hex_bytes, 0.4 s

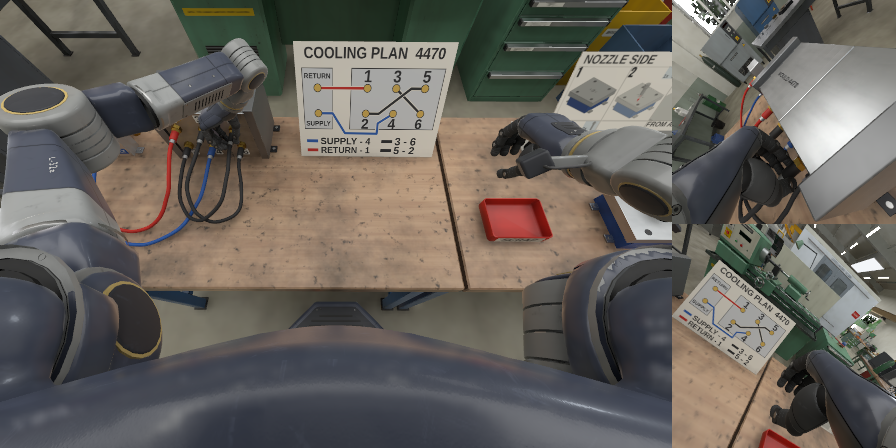R 299 368 288, 0 98 21, 0 -21 98, 26, tips 15 26 124, 21 67 125, 4 68 126, -12 68 122, -28 70 110. L -288 530 488, 0 100 -7, 99 -1 -10, 11, tips 15 -32 125, 22 -59 126, 3 -56 125, -13 -53 122, -28 -53 109. Base. Head 0 66. Camera 1520, 0 91 41, 100 0 0

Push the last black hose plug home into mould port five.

8057F87F9800800800BA58008008008008008008008008008008008008008008008828007EC807808818FFF800800800800800800800800800800800800800800800800800800800800
